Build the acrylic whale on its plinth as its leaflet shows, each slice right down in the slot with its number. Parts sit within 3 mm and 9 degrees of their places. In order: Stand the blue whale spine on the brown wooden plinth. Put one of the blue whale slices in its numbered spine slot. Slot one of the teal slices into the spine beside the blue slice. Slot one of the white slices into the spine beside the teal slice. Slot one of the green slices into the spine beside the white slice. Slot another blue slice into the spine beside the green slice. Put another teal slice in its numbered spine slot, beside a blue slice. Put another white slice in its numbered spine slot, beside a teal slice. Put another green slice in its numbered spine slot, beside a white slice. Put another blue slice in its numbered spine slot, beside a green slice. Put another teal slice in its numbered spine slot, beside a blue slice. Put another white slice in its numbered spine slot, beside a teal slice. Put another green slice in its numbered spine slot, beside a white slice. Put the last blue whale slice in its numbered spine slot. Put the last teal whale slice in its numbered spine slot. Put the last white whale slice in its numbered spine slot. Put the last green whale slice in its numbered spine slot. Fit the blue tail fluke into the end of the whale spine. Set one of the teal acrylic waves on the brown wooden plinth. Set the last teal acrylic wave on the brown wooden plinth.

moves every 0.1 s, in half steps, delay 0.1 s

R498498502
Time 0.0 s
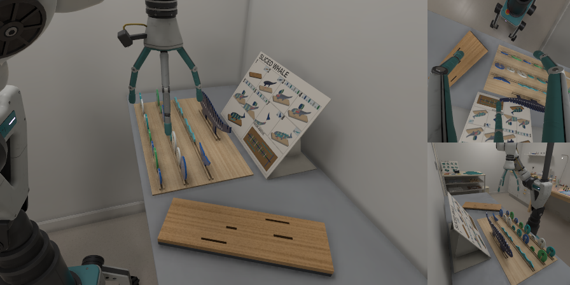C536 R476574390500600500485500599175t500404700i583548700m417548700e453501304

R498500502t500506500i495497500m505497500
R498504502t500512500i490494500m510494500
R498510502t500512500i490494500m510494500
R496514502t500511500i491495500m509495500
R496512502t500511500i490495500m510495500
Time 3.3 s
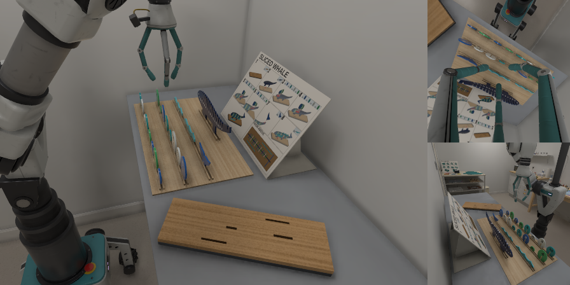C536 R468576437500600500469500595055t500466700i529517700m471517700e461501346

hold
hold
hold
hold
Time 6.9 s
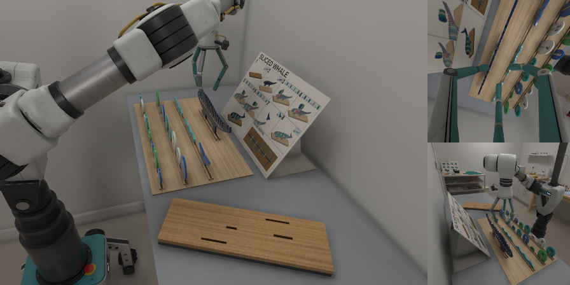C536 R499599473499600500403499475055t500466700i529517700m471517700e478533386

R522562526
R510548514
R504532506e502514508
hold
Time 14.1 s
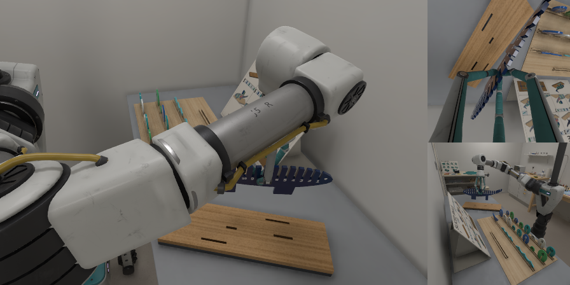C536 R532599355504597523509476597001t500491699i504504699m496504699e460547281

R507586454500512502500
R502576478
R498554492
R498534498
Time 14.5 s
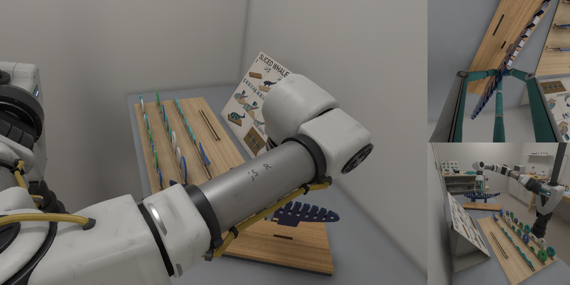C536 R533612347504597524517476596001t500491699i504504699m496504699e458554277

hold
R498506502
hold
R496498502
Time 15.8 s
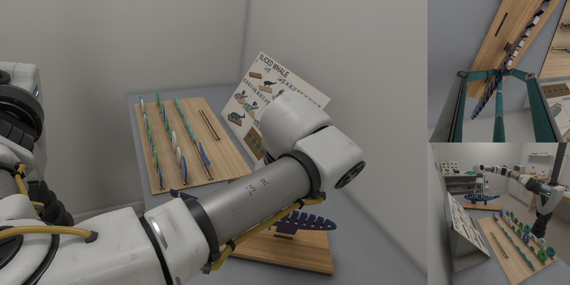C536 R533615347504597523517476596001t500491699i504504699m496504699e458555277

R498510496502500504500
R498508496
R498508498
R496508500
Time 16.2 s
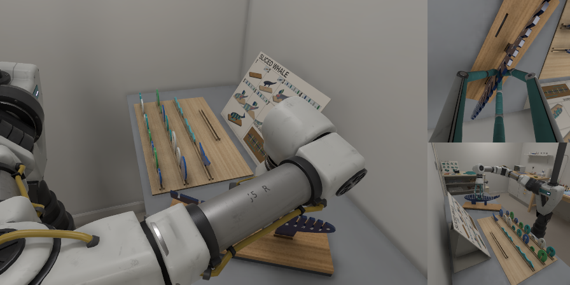C536 R533617346502597524517476595001t500491699i504504699m496504699e458555277

R494506502
R494504502
R498500500
R500498498
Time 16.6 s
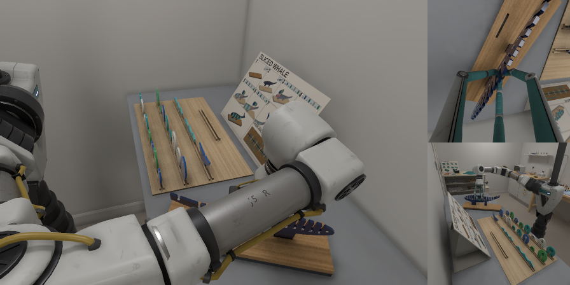C536 R533618346502597524517476595001t500491699i504504699m496504699e458556276

R498498496
R494498496
R494498496
R498498496
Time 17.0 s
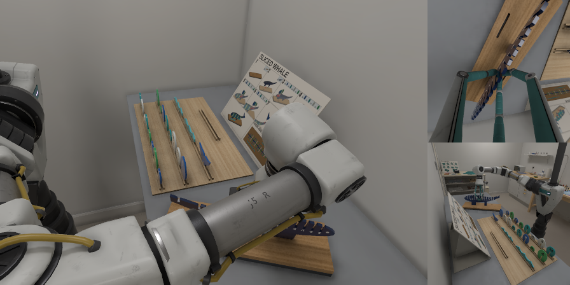C536 R533619345502597524517476595001t500491699i504504699m496504699e458556276

R498498498
R496498502
R496498504
R498500504
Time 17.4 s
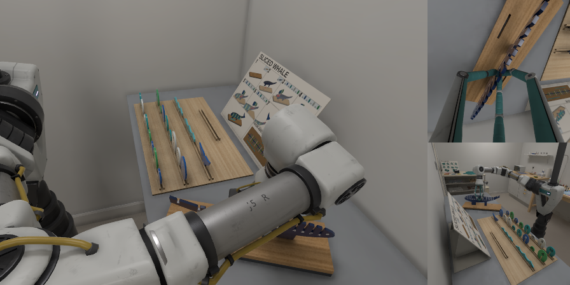C536 R533619345502597525517475595001t500491699i504504699m496504699e458556276

R498498504
hold
hold
R500496512488500502500
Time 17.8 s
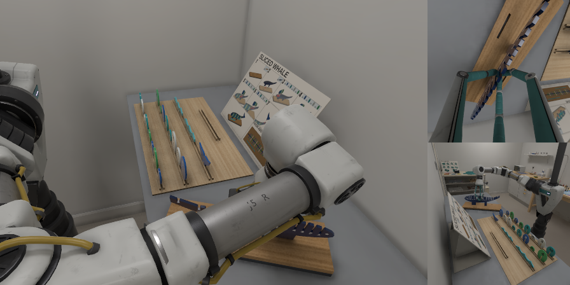C536 R533619345502597524517476595001t500491699i504504699m496504699e458556276

R502496520476500506500
R504496528464498508500
R504500532460500507500e561464571
R504502528464500506500
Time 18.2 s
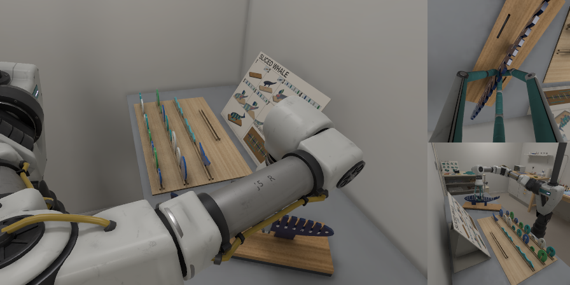C536 R533619347500599513517487598001t500491699i504504699m496504699e464551284

R502504524472500504500
R500504516482500502500
R498504510
hold
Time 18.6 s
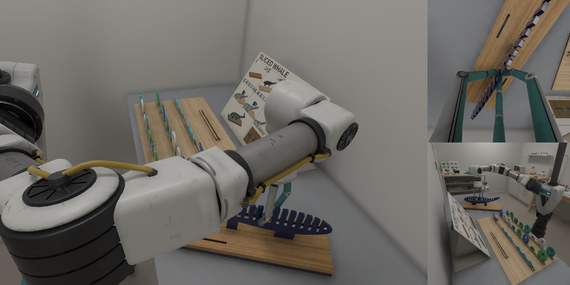C536 R534621349497600499518502598001t500491699i504504699m496504699e470548290

R498500502
hold
R498498502
hold
hold
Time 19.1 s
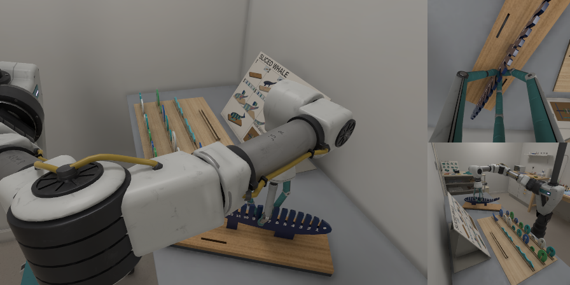C536 R534621350497600498518503598001t500491699i504504699m496504699e470548290

Rt500510497i488493495m511493495
R498496500t500499500i500500501m500500501
R498490500i501500500m499500500
R498486500t500499500i501500500m499500500
R498482502t500499499i501501499m498501499
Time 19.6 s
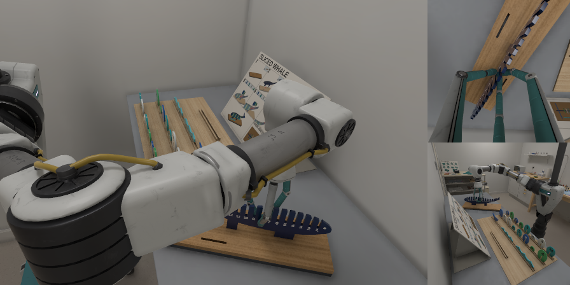C536 R534621350497600498518503598005t500488700i506505700m495505700e470548290

R498482502t500498499i502501499m498501499
Rt500491500i510505500m489505500
hold
Rt500496500
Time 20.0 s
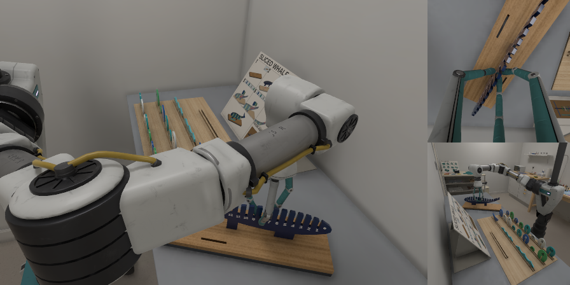C536 R534619350497600498518503598023t500480699i514509699m486509700e470548291

Rt500501500i502500500
hold
Rm500499500
R496494502t500497500i503502500m497501500
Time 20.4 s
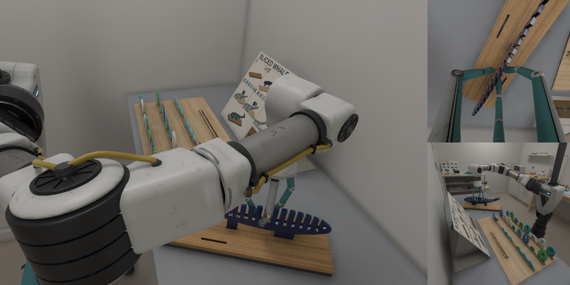C536 R534619350497600498518503598026t500481699i516510700m483510700e470548291

R496480502t500491500i508504500m493504500
R496460502t500490500i509505500m492505500
R496434502t500494500
R496414502
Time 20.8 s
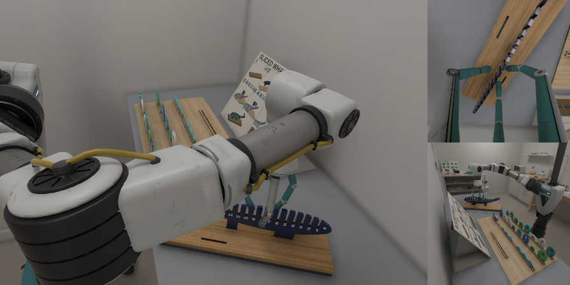C536 R534615350497600498518503598045t500471699i525514700m475515700e469547291

R492408504
R486414512500498500500
R464432534500494500500e498474512
R443446557500488500500e496472512
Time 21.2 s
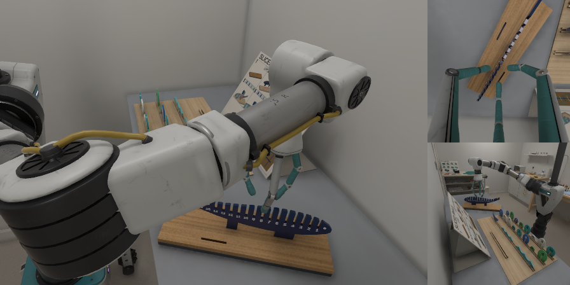C536 R533603350498600498517502598046t500471699i526515700m475515700e469543292

R419464579500478500500
R403476595500468500500
R393486605502460500500
R390492609502456500500
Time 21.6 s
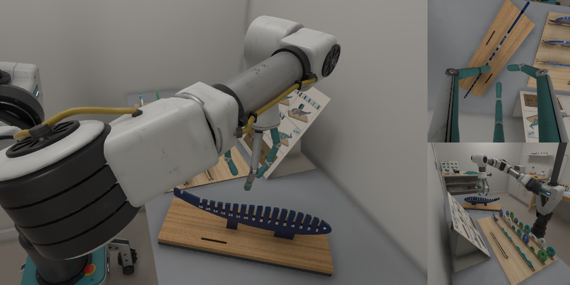C536 R522598362498600498506502600046t500471699i526515700m475515700e468539294

R388494608502454502500e512482528
R386496608502452502500e514478534
R386498608502452502500
R386498608504450500500
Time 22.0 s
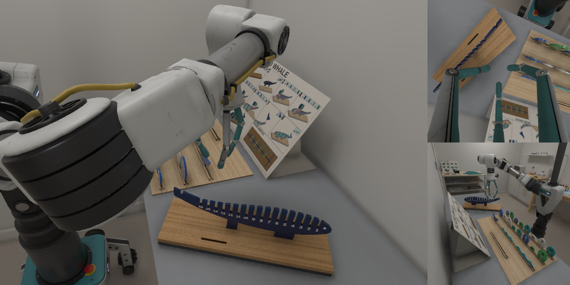C536 R506598378499600498482502598046t500471699i526515700m475515700e470536298

R386498610504450500500
R388498608504450500500
R388496610502452502500e523470572
R386498608502452500500
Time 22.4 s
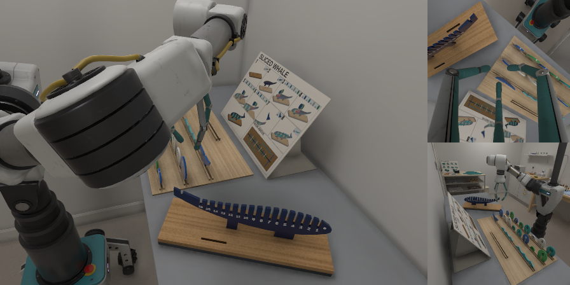C536 R489597394500600499457501590046t500471699i526515700m475515700e473532307

R386498610502452500500
R386502608502452500500
R391514607502456500500
R395528601502464500500
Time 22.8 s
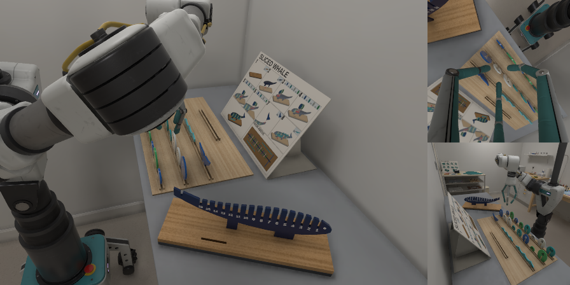C536 R471598413500600499434501575046t500471699i526515700m475515700e477525325

R409550587502474500500e519494592
R425566571502482502500e519504580
R449574547
R468570530
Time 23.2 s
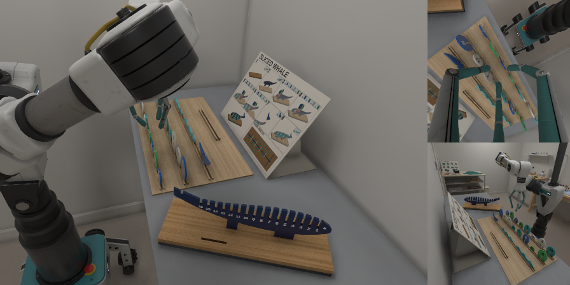C536 R459605424500600499426501567046t500471699i526515700m475515700e479524337

R484552514
R490536506
hold
hold
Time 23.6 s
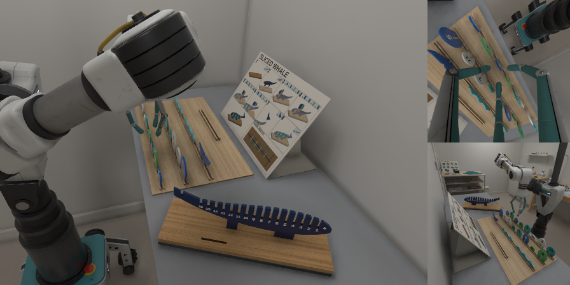C536 R457614426500600500425500566046t500471699i526515700m475515700e481526342

R498502502
hold
hold
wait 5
R498500502
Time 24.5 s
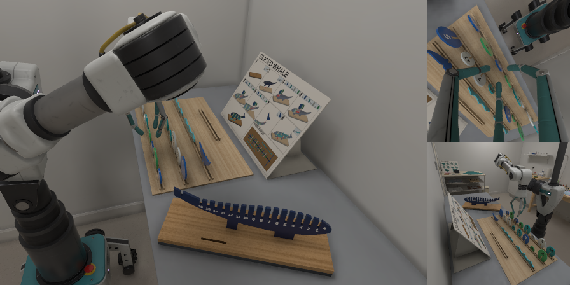C536 R457614426499600500425500566046t500471699i526515700m475515700e482527342

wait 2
R498516502t500505500i495498500m505497500
R498534502500500498500
R498554500t500505500i496497500m505497500
R500560500t500505500i496497500m505497500
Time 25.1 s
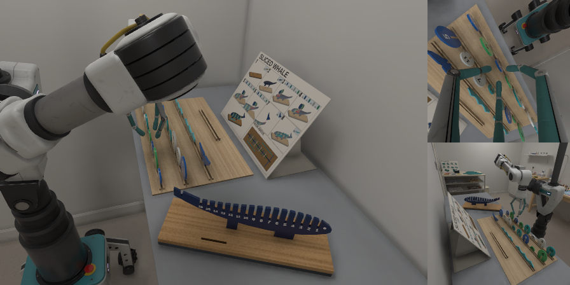C536 R457617426500600500425500566036t500475699i522513700m479512700e483528343

R498550500t500505500i496497500m505497500
R498536500t500505500i496498500m505497500
R498520502t500505500i496498500m505497500
Rt500505500i496498500m505497500
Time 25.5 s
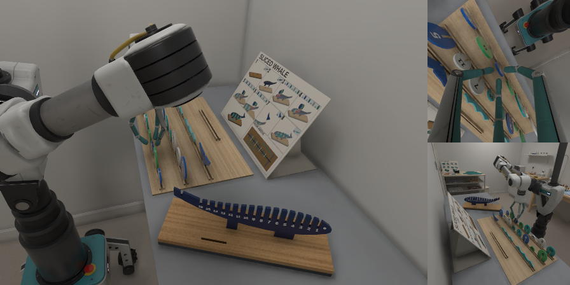C536 R457625426500600500425500566024t500482699i517510700m485509700e484531344

Rt500505500i496498500m505497500
Rt500505500i496498500m505497500
Rt500505500i496497500m505497500
Rt500505500i496497500m505497500
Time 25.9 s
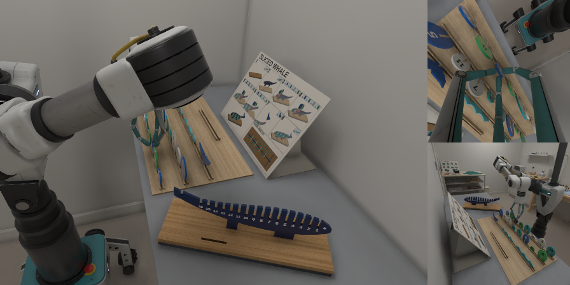C536 R457626426500600500425500566011t500489699i512507700m491505700e484531345

Rt500505500i496497500m505497500
Rt500505500i499500500m501499500
Rt500505500
Rt500503499i494497498m506497498
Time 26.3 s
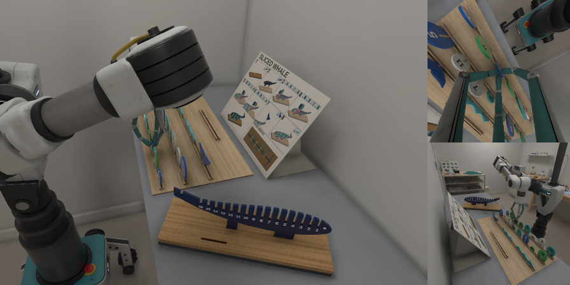C536 R457626426500600500425500566004t500494700i511506700m494503700e484531345

Rt500507497i487492495m513493495
Rt500511494i482489492m518489491
R496496500t500512494i482490492m518490491
R496480500t500512495i482490492m518490491
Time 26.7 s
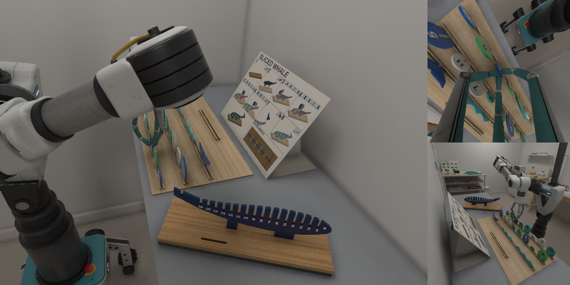C536 R457626426500600500425500566001t500495699i509505699m496502700e484531345

R498460500
R498426502m518490492
R500396500
R504372496e468452466
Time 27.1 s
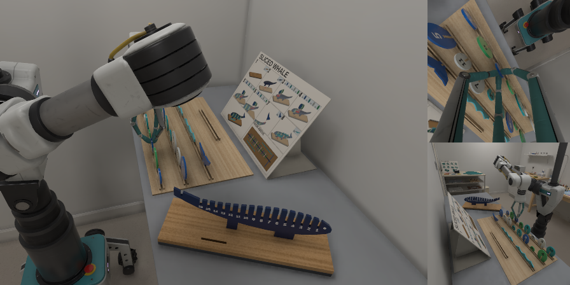C536 R457620426500600500425500566001t500495698i509505699m496502700e483528343

R512360488500502500500e467454460
R528364478
R544376465500504500500
R567404447500506500500
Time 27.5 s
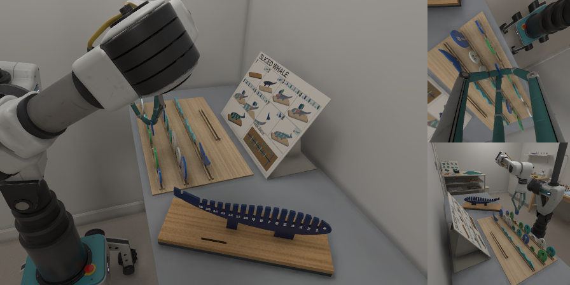C536 R460600424500600501426500567001t500495698i509505699m496502700e478522336

R587430433500510502500
R601458419500514502500
R611478414500516502500
R617492408498518502500
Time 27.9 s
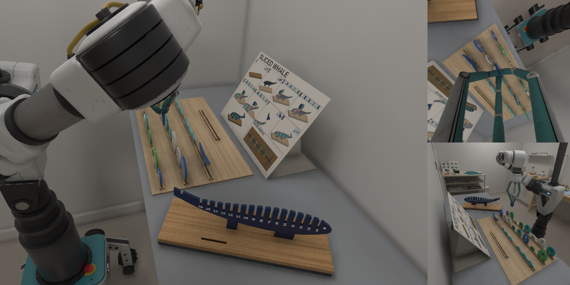C536 R473589414499600501429499571001t500495698i509505699m496502700e476525323

R619496408498518502500e491538420
R621498406498518502500
R619498406498518500500
R619498406498518500500
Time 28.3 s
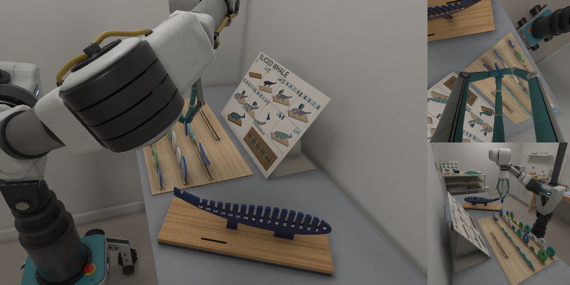C536 R491589400497600501436498577001t500495698i509505699m496502700e475530312

R619498406498520500500
R621500408500520502500
R621500408500520502500e498524474
R619500408500518502500
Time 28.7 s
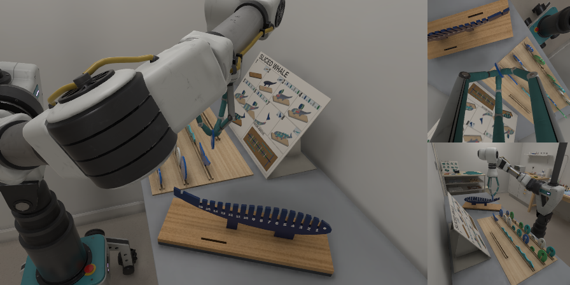C536 R510589386496600501444497583001t500495698i509505699m496502700e475535306

R619498406498518500500
R619496406498518500500
R619498406498520500500
R619498406498520502500
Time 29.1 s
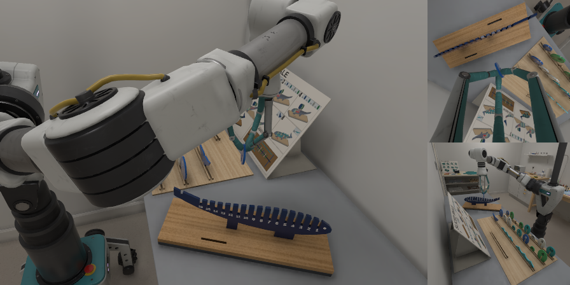C536 R528589372495600502452496588001t500495698i509505699m496502700e475537305

R619498408498518502500
R619500406498516500500
R619502408498512500500
R613510412498510498500
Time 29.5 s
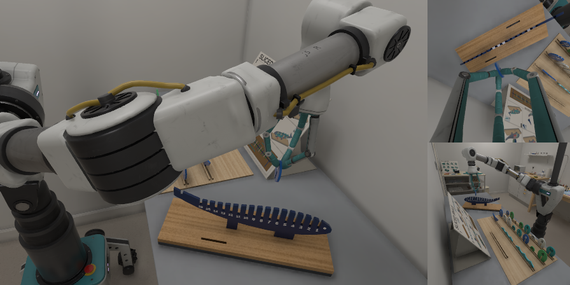C536 R547589358493600502461495592001t500495698i509505699m496502700e479539310

R603518419
R581528435
R559534453
R534530472
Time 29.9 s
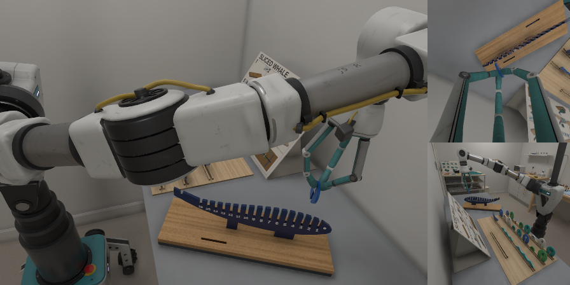C536 R561591347493600502464495593001t500495698i509505699m496502700e483542318

R516522486
R504512496
hold
hold
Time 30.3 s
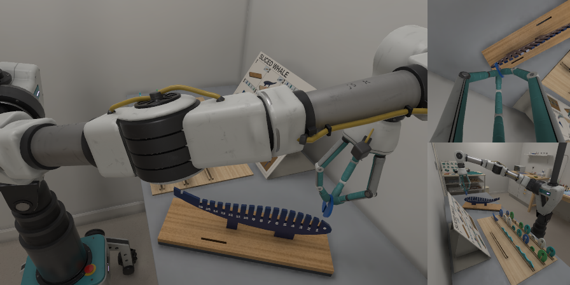C536 R566596343494600502464496593001t500495698i509505699m496502700e485544320

hold
hold
R496498502
hold
R494498502
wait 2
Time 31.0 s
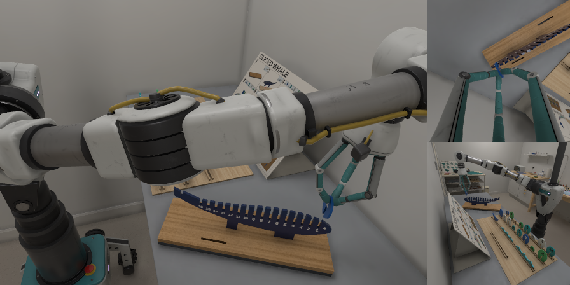C536 R566596343494600502464496593001t500495698i509505699m496502700e485544320

hold
hold
R494508502500502498500
R494520502500504498500
R494532502
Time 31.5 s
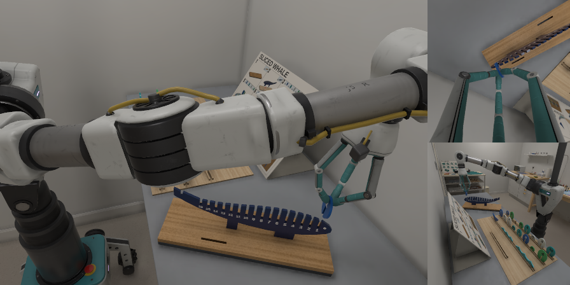C536 R566597343495600502465497593001t500495698i509505699m496502700e485545319

R494540502
R496544502
R496544502
R496542502e500518492
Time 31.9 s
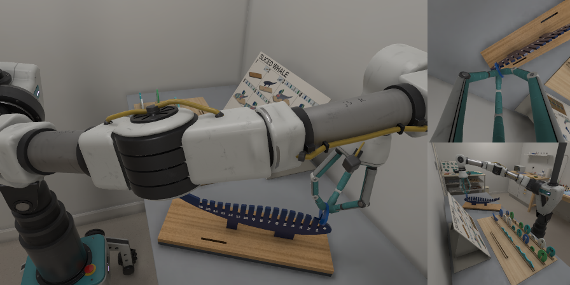C536 R566604343495600502465497594001t500495698i509505699m496502700e485547316

R496538502
R496528502
R496520502
hold
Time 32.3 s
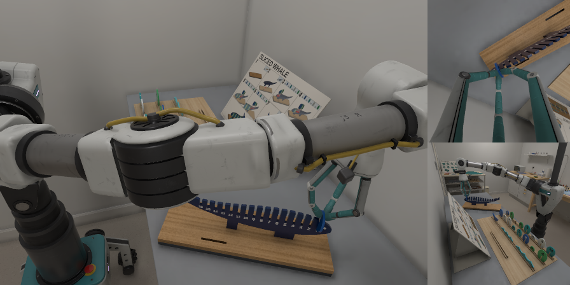C536 R566609343495600502466497594001t500495698i509505699m496502700e484549314

hold
hold
hold
R496496502t500509497i486492495m514492494
R496494502t500503499i495497498m505497498
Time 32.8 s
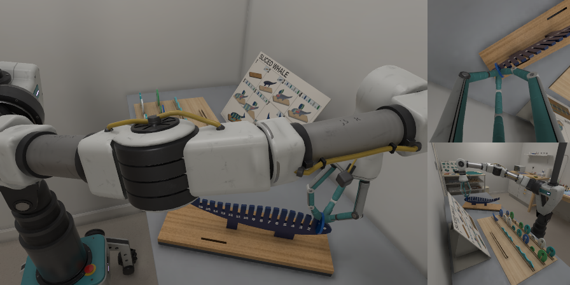C536 R566610343495600502466497594001t500495699i509505699m496502700e484549314

R496488502t500499500i501500500m499500500
R496484502t500499500i501501500m499501500
R496482502t500498500i501501500m499501500
R496484502t500498500i501501500m498501500
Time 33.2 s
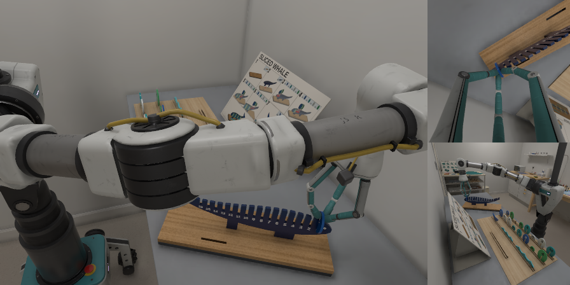C536 R566609343495600502465497594005t500493699i512506700m494503700e484548314

Rt500495500i504503500m494504500
Rt500494500m493505499
Ri502501499
Rt500497501i499499500
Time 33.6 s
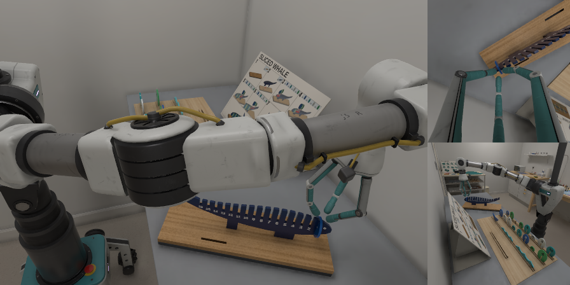C536 R566608343495600502465497594018t500486699i515509700m487507699e484548315

Ri498499500
hold
R496494502t500497500i502501500m497501501
R494480502t500491500i507504500m493504501
R490464506t500486500i512507500m488507501
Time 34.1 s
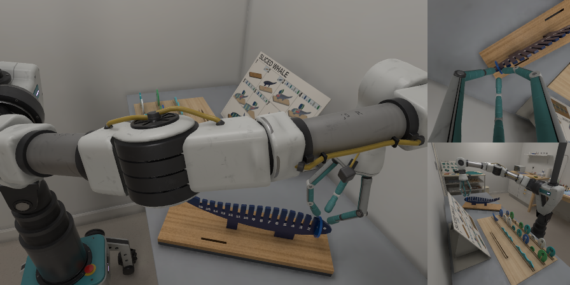C536 R566607343495600502465497594025t500481700i516509700m484509700e484548315

R476450524m491505500
R457446545
R435454573498496498500
R417466595498494498500
